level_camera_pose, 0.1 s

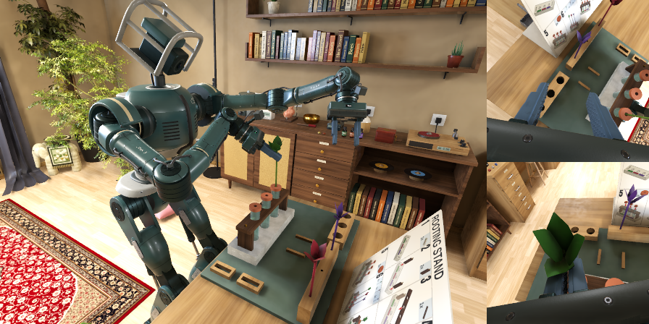R 118 343 840, 82 56 -13, -16 0 -99, 4. L 322 275 809, -7 84 -54, -99 0 13, 54. Base. Camera 616, 1 40 92, 100 -2 0
R530586460582556487484500401004 L581569452493584446401500513054 B500500500

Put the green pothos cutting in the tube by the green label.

R530594460582556487484500401006
